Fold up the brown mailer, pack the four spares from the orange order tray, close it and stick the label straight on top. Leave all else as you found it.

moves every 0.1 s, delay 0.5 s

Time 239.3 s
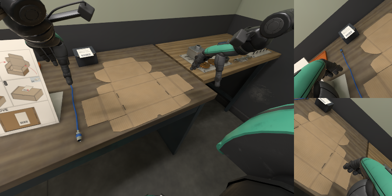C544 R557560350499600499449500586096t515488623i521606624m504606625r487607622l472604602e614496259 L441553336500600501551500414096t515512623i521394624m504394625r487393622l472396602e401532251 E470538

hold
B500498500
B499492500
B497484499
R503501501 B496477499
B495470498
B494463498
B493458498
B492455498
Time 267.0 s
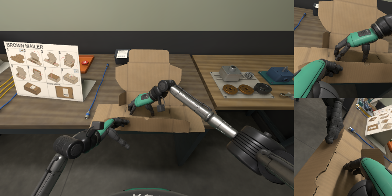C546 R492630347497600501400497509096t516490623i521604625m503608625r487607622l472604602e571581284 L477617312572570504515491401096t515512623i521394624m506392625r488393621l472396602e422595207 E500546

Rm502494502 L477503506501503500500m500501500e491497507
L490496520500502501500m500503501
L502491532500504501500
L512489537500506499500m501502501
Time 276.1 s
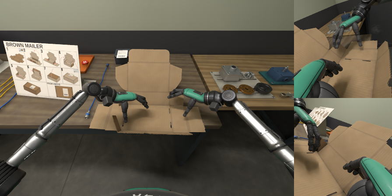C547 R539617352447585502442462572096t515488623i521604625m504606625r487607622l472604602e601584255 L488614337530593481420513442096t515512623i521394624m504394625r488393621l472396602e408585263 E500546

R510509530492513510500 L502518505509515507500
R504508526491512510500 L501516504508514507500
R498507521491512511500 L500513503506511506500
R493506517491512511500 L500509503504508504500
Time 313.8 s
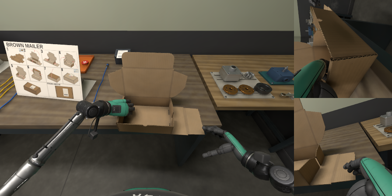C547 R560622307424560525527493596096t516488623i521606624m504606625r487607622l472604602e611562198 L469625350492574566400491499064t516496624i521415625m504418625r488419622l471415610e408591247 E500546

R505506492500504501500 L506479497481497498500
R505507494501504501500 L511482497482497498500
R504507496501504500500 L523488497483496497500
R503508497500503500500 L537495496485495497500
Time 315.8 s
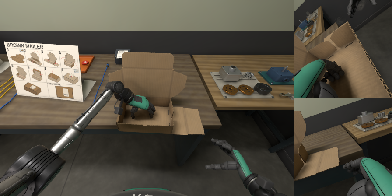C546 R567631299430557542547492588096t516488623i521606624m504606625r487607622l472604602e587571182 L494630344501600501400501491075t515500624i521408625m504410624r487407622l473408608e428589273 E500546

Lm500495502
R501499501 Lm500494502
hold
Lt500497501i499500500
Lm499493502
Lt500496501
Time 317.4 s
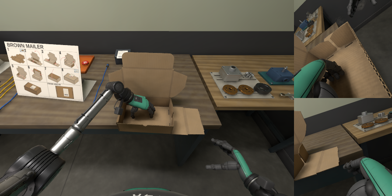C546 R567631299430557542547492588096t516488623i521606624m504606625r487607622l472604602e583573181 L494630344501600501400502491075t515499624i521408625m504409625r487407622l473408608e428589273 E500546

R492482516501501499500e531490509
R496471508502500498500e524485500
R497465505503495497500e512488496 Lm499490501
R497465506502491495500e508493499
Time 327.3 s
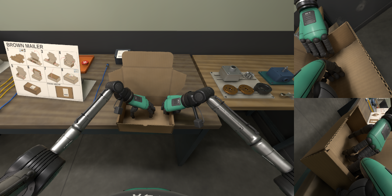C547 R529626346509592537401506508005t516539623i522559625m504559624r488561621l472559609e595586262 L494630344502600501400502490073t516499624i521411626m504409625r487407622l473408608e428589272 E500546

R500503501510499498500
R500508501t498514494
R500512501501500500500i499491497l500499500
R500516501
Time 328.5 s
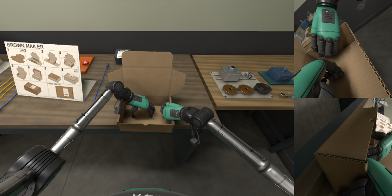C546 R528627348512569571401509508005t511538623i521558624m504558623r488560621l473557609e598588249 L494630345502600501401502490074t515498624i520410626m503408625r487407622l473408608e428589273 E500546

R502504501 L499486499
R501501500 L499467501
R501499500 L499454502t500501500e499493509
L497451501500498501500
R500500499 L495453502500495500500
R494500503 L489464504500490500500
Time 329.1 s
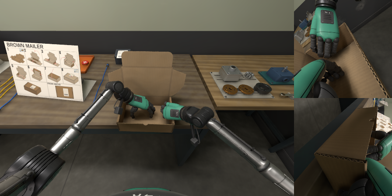C546 R528627348512570571401509508005t511538623i520558624m504558624r488560621l473557609e599588249 L494629343501600500400501490074t515498624i521408626m504408625r487407622l473408608e428589272 E500546

R487500509 L484476505499485500500
R481500515 L481483506499483500500
R477501518499499500500t504517494 L480485507500483500500
R473500521 L481486507500483500500
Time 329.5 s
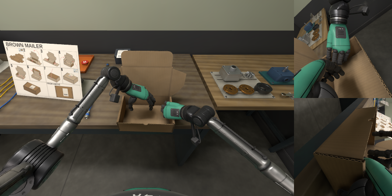C547 R529626347512570570401509508005t512539623i520558625m504559624r488560621l473557609e599588249 L493610343500600500401500488075t515498624i521408626m504408625r487407622l473408608e427587275 E500546

R470500523500499500500 L481487507500482501500
R469500524 L481487506500482501500
R469500524500499500500 L481487506500483500500
R472500521500498500500e472500520 L482487506500484500500
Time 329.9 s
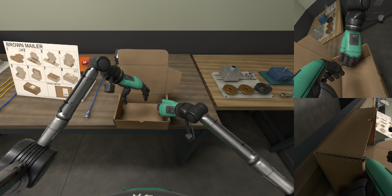C547 R523626352512571570401510508005t512539623i520558625m504558624r488560621l473557609e594590252 L486600345501600500405501468075t515498624i521408626m504408625r487407622l473408608e423585275 E500546

R477500517 L483488506500485500500
R483500513 L487489505500487500500
R487500510 L490492503500490501500
R492500506 L494495502500495501500
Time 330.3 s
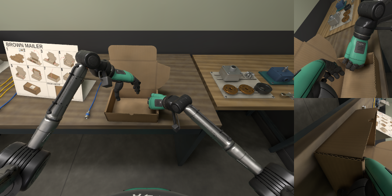C547 R510627362512571570401510507005t512539623i520559625m504559625r488560621l473557609e583592263 L478594348500600500417500444075t515498624i521408626m504408625r487407622l473408608e419585273 E500546

hold
Rt503517494 L500500500500500500500
R501500499
Rt502513496i500493498m500497499 Lt500502500i500497499m500498500r500498500l500497499
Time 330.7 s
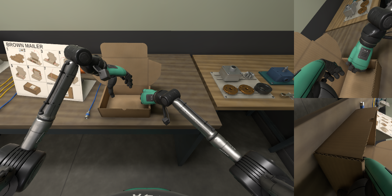C547 R501627369511571570401510505005t512539623i520559625m504559625r488560621l473557609e573591270 L472589350501600500430501429075t515498624i521408626m504408625r487407622l473408608e417585272 E500546

Rt501504498i500497499m500499499 L498500501500498500500t500503500m500497500r500497500l500496498
Rt500499500i500501500m500501500r500501500l500501500 L495499502500495500500i500497500
Rt500498500m500501500r500502500l500502500 L492498503500493500500
Rt500498500i500502500m500502500r500503500l500503500 L491498504500492500500
Rt501498500i500502500m500503500r500503500l500503500 L490498505500491500500
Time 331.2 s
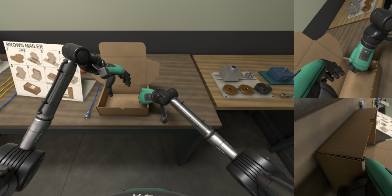C547 R500627370510571570401510505005t512539624i520559625m504559625r488560621l473557609e571591272 L470589350500600500432501427075t515498624i521408626m504408625r487407622l473408608e417584272 E500546

Rt501493500i500506500m500506500r500506500l500507500 L490498505500490500500
Rt502487500i500513500m500511500r500511501l498514500 L489498505500490500500
R500499500t502482500i500516500m500515500r500516501l499517500 L489498505500490501500
R500493500496500501500t502481501i500518501m500518501r500518501l499518501 L488497505500489501500
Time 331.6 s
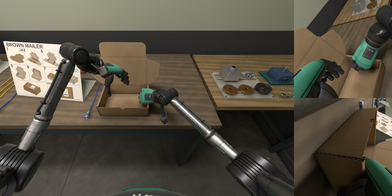C547 R500627370510571570401510505009t512537624i521560625m504560625r488561621l473558609e571591272 L468588351501600500438501422081t515501624i521405625m504405625r487404622l473407608e416584272 E500546

R500487500491500502500t501481500i500518500m500518500r500519500l500519500 L489497505500489500500
R499480500487500503500t501481500i500518500m500518500r500518500l501518497 L488497505500490500500
R499476499483500503500t501482500i500516500m500516500r500515500l501515495 L488498505500490500500
R502470499481499503500i500509500m500510500 L488498505500489500500
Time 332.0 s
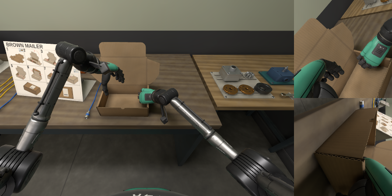C547 R500627370511571570401510505026t513528624i521570625m504569625r488570621l472568609e571591272 L463587354501600500450501414081t515501624i521405626m504405625r487404622l473407608e416584271 E500546

R504466499481498504500t500494500r500503500l500504498 L489498505500489501500
R509461501482495504500 L489497505500490501500
R516459503484492504500l500499501 L489497505500490500500
R528459508491489505500 L489498505500490500500
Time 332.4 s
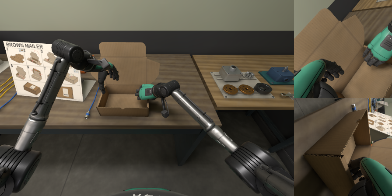C547 R500621369508580559400508503072t515505624i521592626m504591625r488593622l472592608e570589275 L458586356501600500463500407081t515501624i521405626m504405625r487404622l473407608e415584271 E500546

R536462512497487506500l500500501 L490498505500490501500
R539467514499486506500l500501500 L491498504500491501500
R536471514500487505500 L492498504500492500500
R528477511500490504500 L493499503500494500500
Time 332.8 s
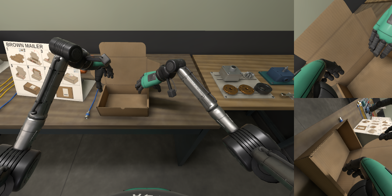C547 R502607368502593537400504496088t515496624i521598626m504598625r487599622l472598605e569581285 L454585358500600500478500402081t515501624i521405626m504405625r487404622l473407608e415584272 E500546

R519483508500493503500 L495499502500495500500
R510490504 L497499501
hold
hold
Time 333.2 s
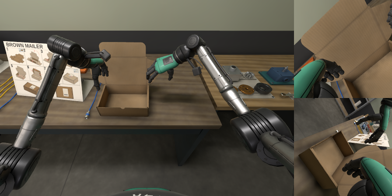C547 R516592373488594531403495477088t515496624i521598626m504598625r488599622l472598606e572571292 L449585360500600500492500400081t515501624i521405626m504405625r487404622l473407608e415583272 E500546

hold
hold
hold
R500500499 L500499498
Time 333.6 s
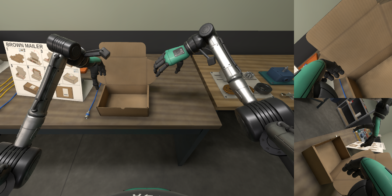C547 R523586376482594530405492469088t515496624i521598626m504598625r488599622l472599605e574565296 L448584361500600500498500400081t515501624i521405626m504405625r487404622l473407608e415583273 E500546

hold
R501500499
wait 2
R500499500 L500499500
R499494500e497495500 L500494500e503496499
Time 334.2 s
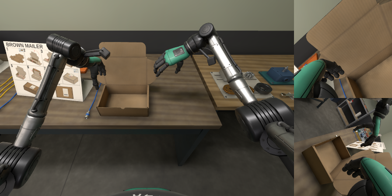C547 R523586376483594530405492469088t515496624i521598626m504598625r488599622l472599605e574565296 L448584360500600500498500400081t515501624i521405626m504405625r487404622l473407608e415583273 E500546

R499485500501500500500e495487499 L500485500e504488498
R500476499e494479498 L500477499501500500500e503479498
R500474498e494475499 L500474499e502476499
R500476499e495475499 L500475499e502476499
R500481500e495477499 L500480500e502478498
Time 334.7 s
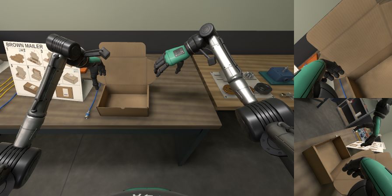C547 R523586376483594530405492469088t515496624i521598626m504598625r488599622l472599605e574565296 L448584360500600500498500400081t515501624i521405626m504405625r487404622l473407608e415583273 E500546

R500489500e495482498 L500489500e501483496
Le501492497
L500501500
R500501500
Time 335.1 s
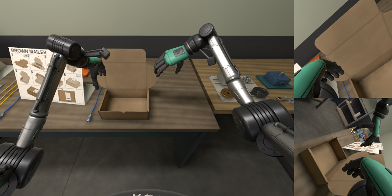C546 R523585377483594531405492469088t515496624i521598626m504598625r488599622l472599605e572565297 L448583362500600501498501400081t515501624i521405626m504405625r487404622l473407608e416583274 E500546

hold
hold
hold
B499502497
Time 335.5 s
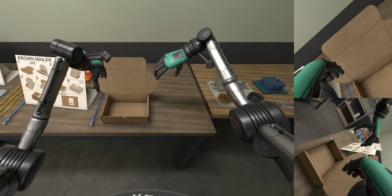C545 R523587378483594531405492469088t515496624i521598626m504598625r488599622l472599605e570566297 L448586363500600501498501400081t515501624i521405626m504405625r487404622l473407608e417584274 E500546

B497505494
B496508490
B495511487
B493515483
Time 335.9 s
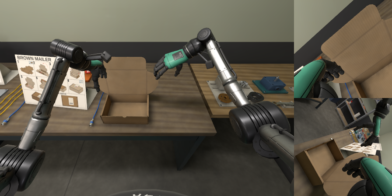C545 R523587378483594531405492469088t515496624i521598626m504598625r488599622l472599605e570566297 L448585363500600501498501400081t515501624i521405626m504405625r487404622l473407608e417584274 E500546

B491518479
B490520475
B489523472
B488526469
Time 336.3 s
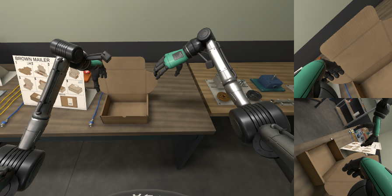C545 R523587378483594531405492469088t515496624i521598626m504598625r488599622l472599605e570566297 L447585363500600501498501400081t515501624i521405626m504405625r487404622l473407608e417584274 E500546

B487529466
B485531463
B484534459
B484536457
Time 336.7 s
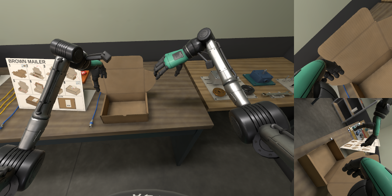C545 R523587378483594531405492469088t515496624i521598626m504598625r488599622l472599605e571566298 L448585363500600501498501400081t515501624i521405626m504405625r487404622l473407608e418584274 E500546

B483539454
B481541452
B481543450
B481544448
